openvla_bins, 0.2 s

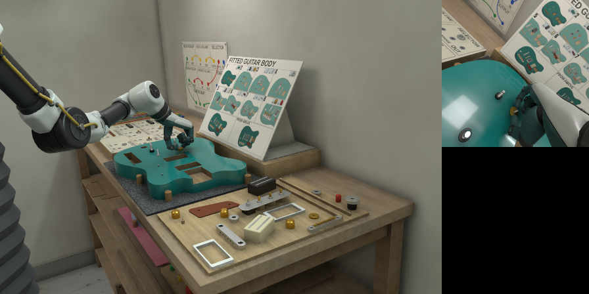R -130 9 1273, 7 95 31, 79 -24 57, 7, tips 16 32 108, 20 63 109, 7 44 72, -10 42 64, -22 41 58. Base. Camera 1272, -7 -95 -30

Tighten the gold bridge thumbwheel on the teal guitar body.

128 128 128 128 128 128 0 128 128 128 128 128 128 128 128 128 128 128 128 128 128 128 128 128 128
